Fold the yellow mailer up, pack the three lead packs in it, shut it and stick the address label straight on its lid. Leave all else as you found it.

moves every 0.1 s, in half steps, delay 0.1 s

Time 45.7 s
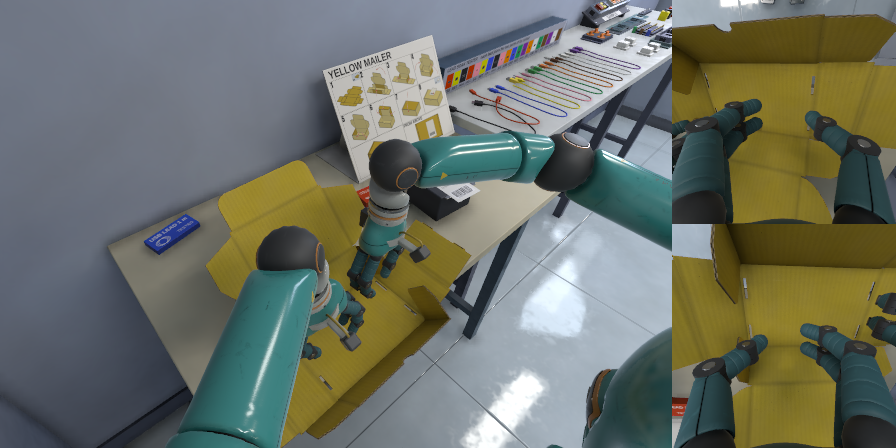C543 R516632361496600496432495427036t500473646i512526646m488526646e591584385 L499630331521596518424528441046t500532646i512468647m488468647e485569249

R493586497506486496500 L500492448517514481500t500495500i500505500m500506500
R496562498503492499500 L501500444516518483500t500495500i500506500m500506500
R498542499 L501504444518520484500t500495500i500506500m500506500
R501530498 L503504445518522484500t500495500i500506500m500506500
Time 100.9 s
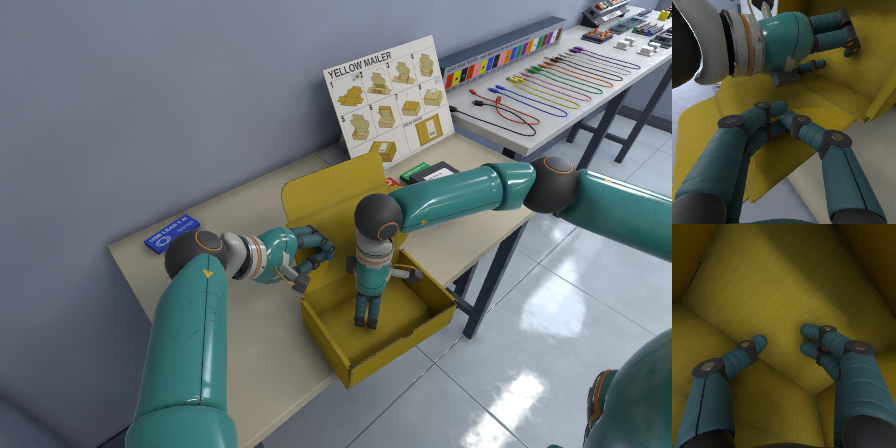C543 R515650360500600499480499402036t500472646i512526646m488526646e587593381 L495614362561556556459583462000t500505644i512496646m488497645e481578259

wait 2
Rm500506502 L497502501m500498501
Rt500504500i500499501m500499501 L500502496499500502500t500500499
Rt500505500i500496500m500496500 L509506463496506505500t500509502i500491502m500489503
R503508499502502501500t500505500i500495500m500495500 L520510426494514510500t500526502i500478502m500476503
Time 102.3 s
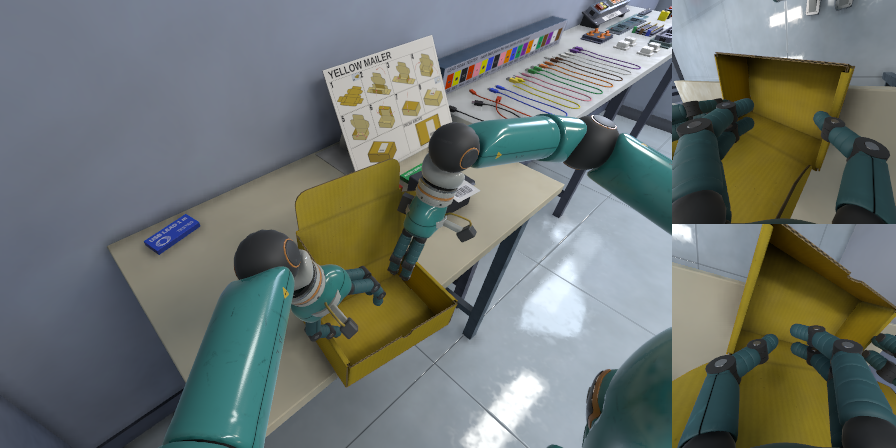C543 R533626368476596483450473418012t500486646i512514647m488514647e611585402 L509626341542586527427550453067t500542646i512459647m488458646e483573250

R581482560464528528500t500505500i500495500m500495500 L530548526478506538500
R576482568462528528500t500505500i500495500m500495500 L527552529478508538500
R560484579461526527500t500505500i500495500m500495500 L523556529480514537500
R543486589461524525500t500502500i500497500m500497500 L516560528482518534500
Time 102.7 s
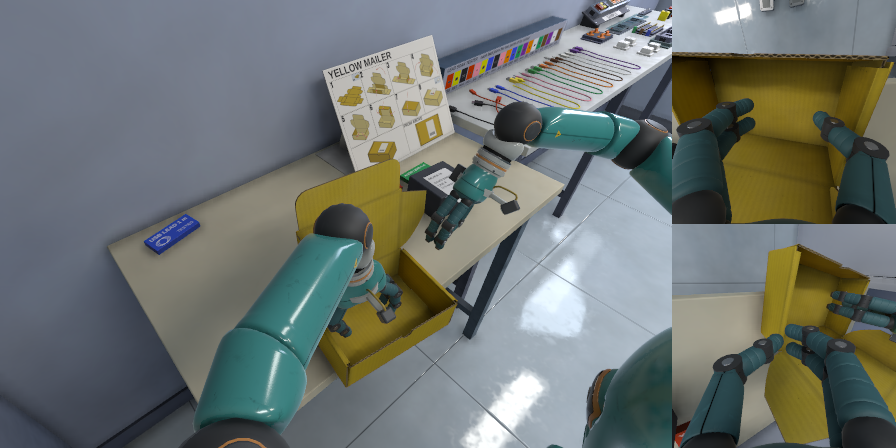C543 R549621382451580467444442442000t500492646i512508647m488508647e644594415 L514638346516598510414519452065t500542646i512459647m488459647e483570268

R519488595464520524500t500510496i500492497m500492497 L508556523486518524500e513500577
R495488595469514522500t500519490i500485493m500485493 L502548516492514514500e511506552
R465486585478508517500t500524485i500481490m500481490 L499536508497506507500e504508526
R446488568488504512500t500517490i500486493m500486493 L499528502
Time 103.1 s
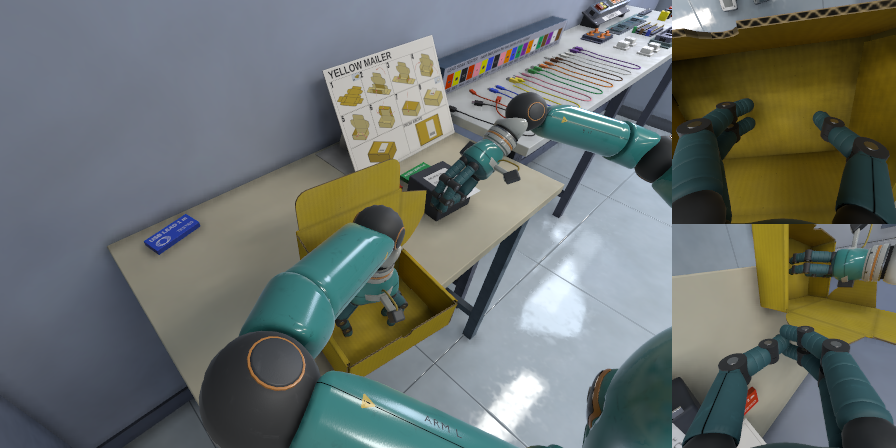C543 R551618402433561457450420466000t500498644i512503645m488503645e661602415 L516649351501600500408500462065t500542646i512459647m488459647e485571285

R458492539495500507500t500510495i500492496m500492496 L500514500
Rt500503498i500498499m500498499 L498514499500500500500
Rt500498501i500502501m500502501 Li500500501
Rt500499500
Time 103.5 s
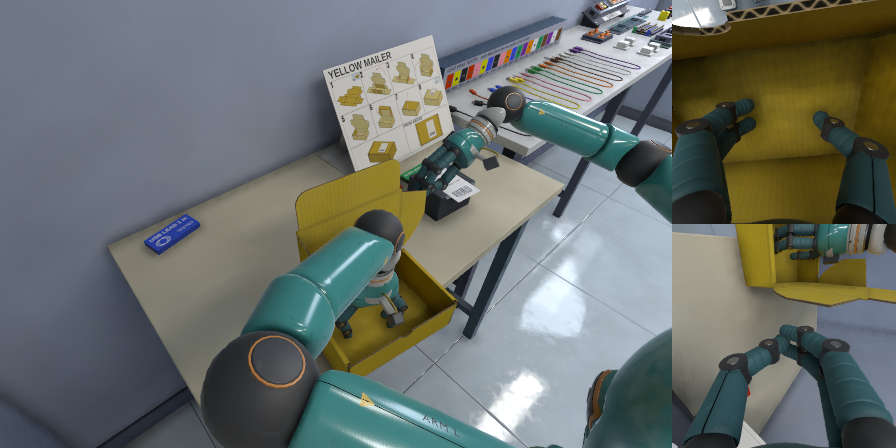C543 R544616409430556455453417470000t500497644i512504646m488504646e653605415 L516650351501600501408501462065t500542645i512460646m488460646e485571286

R499502502
Lm500498501
R489500489 Li500499501
R470500468500502500500
R465498449
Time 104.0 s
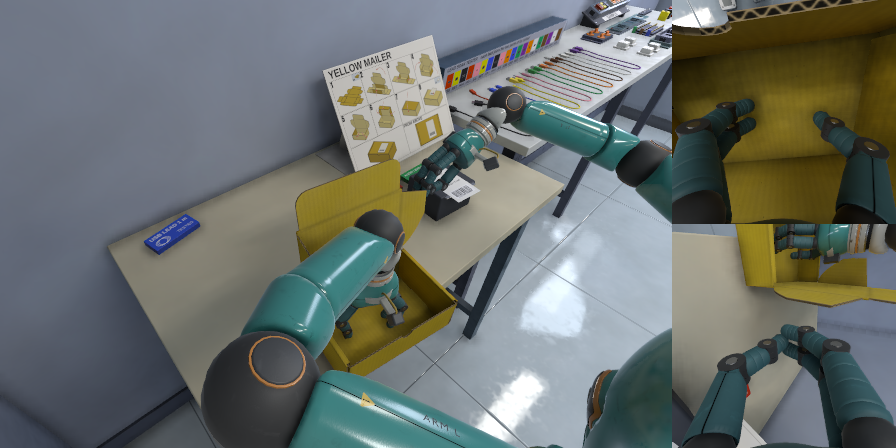C543 R544616408430556455453417470000t500496644i512505646m488505646e653605415 L516650351501600501408501462064t500542645i512460646m488461646e485572286

R478498443500502500500
R500498444i500499500 Lm500497501
R521498444m500499500
R531500441
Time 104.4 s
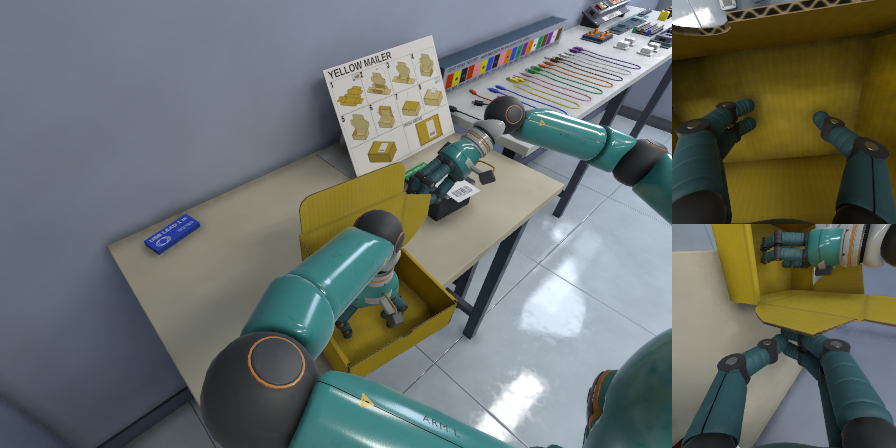C543 R540615396430556456453417470000t500496644i512505646m488505646e652604415 L516650351501600501408501462064t500542645i512460646m488460646e485572286

R523502438
R507504436
R490504435 Li500499501
R471498445502502501500i500501500
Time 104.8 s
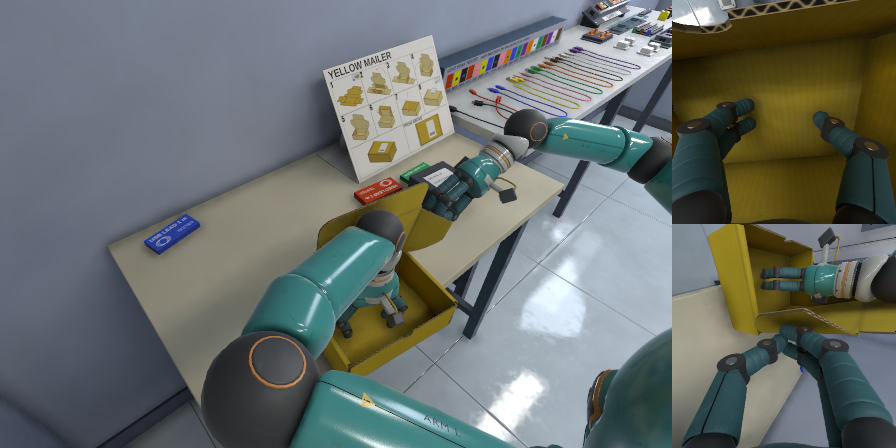C543 R544616383429556457453417470000t500496644i512503646m488504646e657603415 L516650351501600501407501462064t500541645i512460647m488460646e485571286

R450490464506506502500 Lm500496501
R436486487508508506500 Li500498501
R431488504508510506500t500501499m500503501
R432494522509510504500 Lm500495501
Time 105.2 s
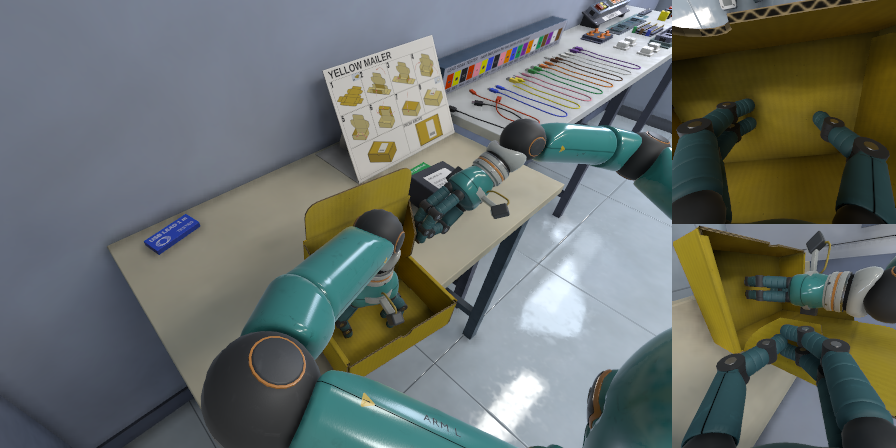C543 R537614375428556460453417470000t500495645i512504646m488502645e648600415 L516650351501600501408501462064t500541645i512460646m488461646e485572286

R436502534507508503500
R453506530506506502500
R478504517 Lm500495501
hold
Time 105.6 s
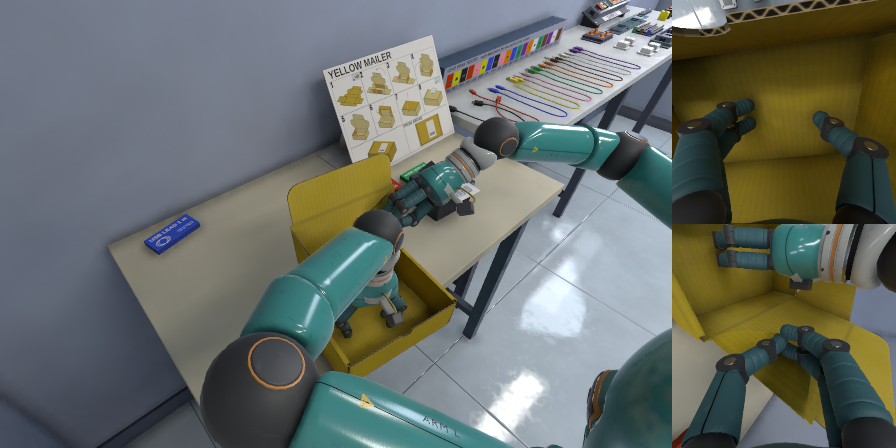C543 R523614380424556468453418468000t500495644i512504646m488503645e638599414 L516650351501600501408502462064t500541645i512460647m488460647e485572286

Ri500499500 Lt500501500
hold
Lm500494501
Li500497501
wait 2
R522504474503492497500t500497500i500503500m500505501 Lt500501500i500496501m500492501
R545508445509482493500t500482503i500517502m500519503 Li500495501
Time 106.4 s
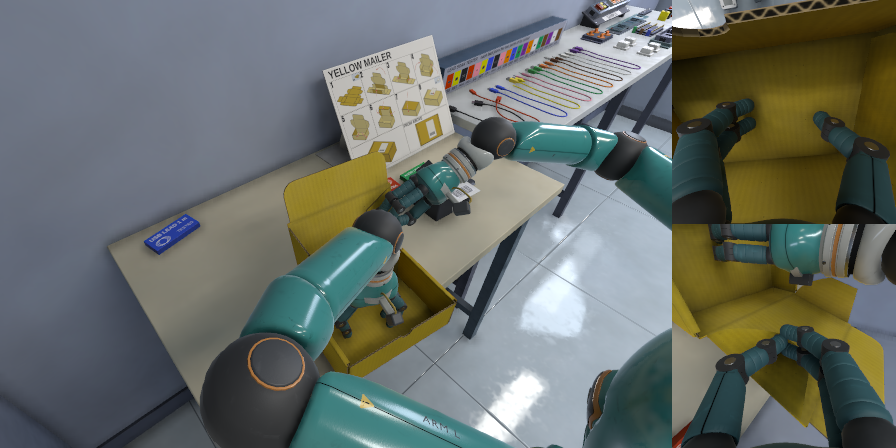C543 R522614381423556469453418467000t500495644i512504646m488503645e638599414 L516650351501600501408502462065t500542645i512460647m488460647e485572286

R555510434513476490500t500471502i500526501m500528502 Lm500491501
R556508439514476486500t500470501i500529501m500530501 L498510504500500504500t500501500i500495501
R562508454516476483500t500476499i500524499m500525499 L492498529517498507500m500491500
R569510475520474478500i500516499 L487486557533498509500
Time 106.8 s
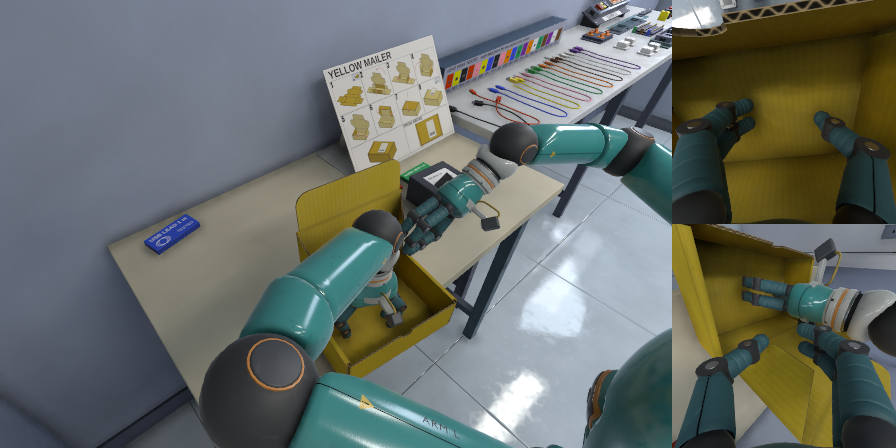C543 R534615367433564463454425453041t500470646i512527648m488528648e640597414 L515650351501600502408502462068t500543645i512458647m488458647e485572285

R572508498524472473500m500507499 L481484572538498512500i500498500m500502499
R574508515526470470500 L475488572537496511500i500502499m500505499
R571510527528468470500t500501500 L468494562524496506500i500503499m500506500
R565510536529468473500t500501500 L462498549508496501500e505502519
